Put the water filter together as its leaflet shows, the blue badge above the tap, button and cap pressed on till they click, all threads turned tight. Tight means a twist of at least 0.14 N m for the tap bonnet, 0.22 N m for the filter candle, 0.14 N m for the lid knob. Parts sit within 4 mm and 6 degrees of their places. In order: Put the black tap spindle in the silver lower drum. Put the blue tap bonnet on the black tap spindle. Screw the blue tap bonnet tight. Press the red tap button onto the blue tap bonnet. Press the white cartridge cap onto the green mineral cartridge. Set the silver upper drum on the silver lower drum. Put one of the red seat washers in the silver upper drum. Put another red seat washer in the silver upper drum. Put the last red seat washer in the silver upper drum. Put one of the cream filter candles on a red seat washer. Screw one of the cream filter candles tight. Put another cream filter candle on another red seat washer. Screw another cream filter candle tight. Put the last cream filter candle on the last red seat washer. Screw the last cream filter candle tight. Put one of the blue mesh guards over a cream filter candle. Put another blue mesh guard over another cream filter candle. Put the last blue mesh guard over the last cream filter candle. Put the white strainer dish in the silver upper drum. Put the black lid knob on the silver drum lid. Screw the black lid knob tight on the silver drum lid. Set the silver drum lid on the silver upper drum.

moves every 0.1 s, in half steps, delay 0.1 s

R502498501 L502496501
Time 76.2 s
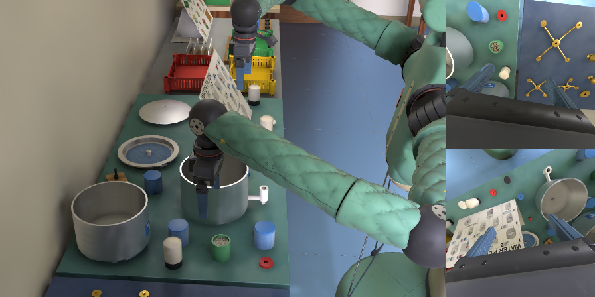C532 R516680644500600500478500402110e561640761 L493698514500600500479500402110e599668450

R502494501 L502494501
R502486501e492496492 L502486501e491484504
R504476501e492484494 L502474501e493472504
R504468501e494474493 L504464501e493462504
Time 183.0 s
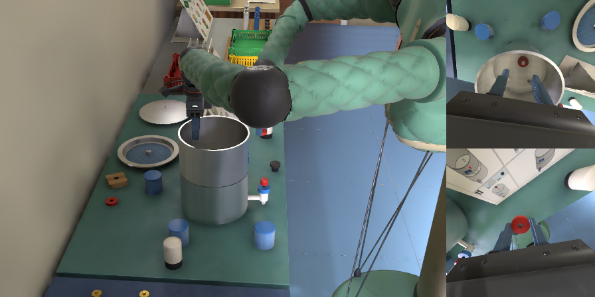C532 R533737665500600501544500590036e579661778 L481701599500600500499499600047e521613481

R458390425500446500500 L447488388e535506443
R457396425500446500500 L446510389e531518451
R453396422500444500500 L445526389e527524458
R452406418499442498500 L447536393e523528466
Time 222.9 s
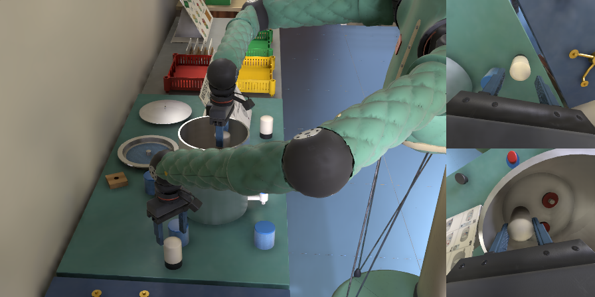C532 R500714611500600500475500403046e533655733 L467742534500600501424500435063e544628450

hold
R502496501500508500500
R502498501500546500500
R502498501500588500500
R502500501501608502500
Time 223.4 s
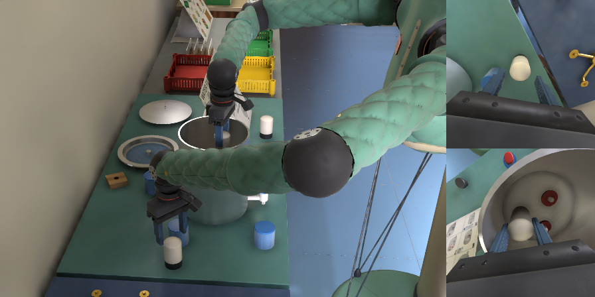C532 R500714611500600500469500405046e533656733 L467742534500600501424500435063e544628450

R502500501501610502500
R502500501501610502500
R502500499501610502500
R502500499501610502500
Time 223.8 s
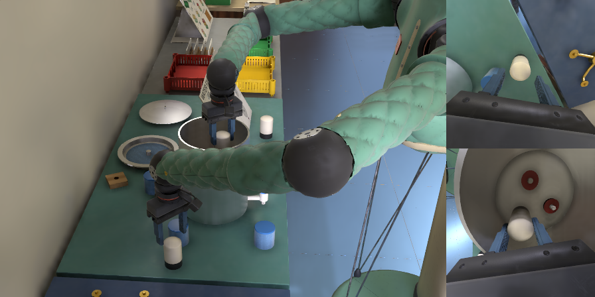C532 R500715611500600501407501464046e535662732 L467742534500600501424500435063e544628450

R502500499501614502500
R501500502501612502500
R501500502501612502500
R501500502501610502500
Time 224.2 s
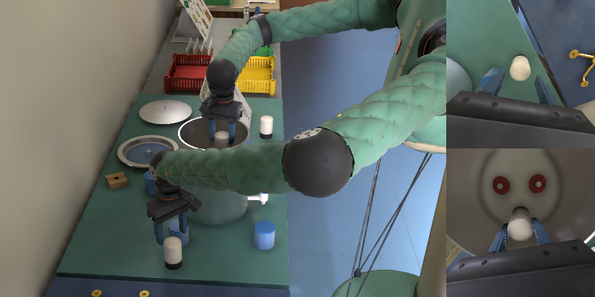C532 R500715611501600500410501544046e537670731 L467742534500600501424500435063e544629450

R502500499501612504500
R502500499503612503500
R502500499502612501500
R501498502502610501500
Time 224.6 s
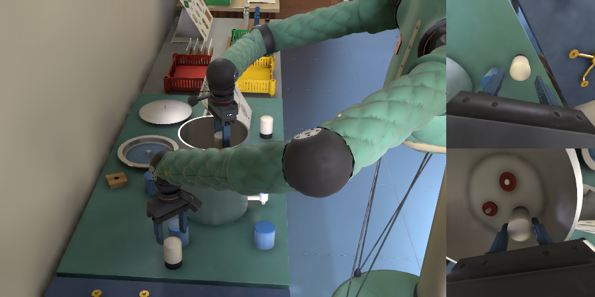C532 R500715611501600500472500596046e539678729 L467742534500600500424500435063e544629450

R502498501502610501500e514550477
R502498501502610501500
R502498501502610501500
R502498501502610501500
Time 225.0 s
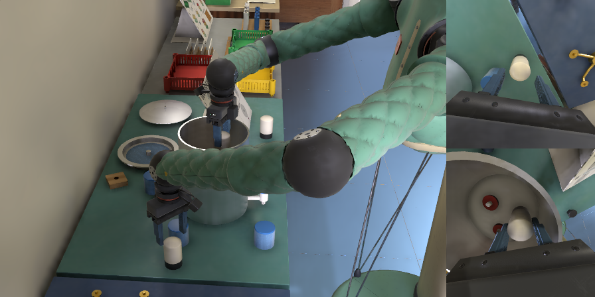C532 R500715611500600500552500586046e543688726 L467742534500600501424500435063e544629450

R502498501502612501500
R502498501502612501500
R502496501501604502500
R502496501500564500500
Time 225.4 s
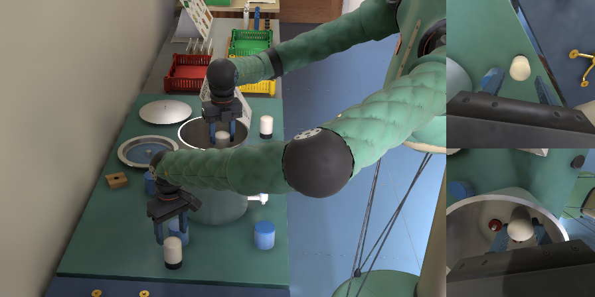C532 R500715611500600500598500520046e547698721 L467742534500600501424500435063e544629450

R502496499500524500500
hold
hold
R502496501500500500510
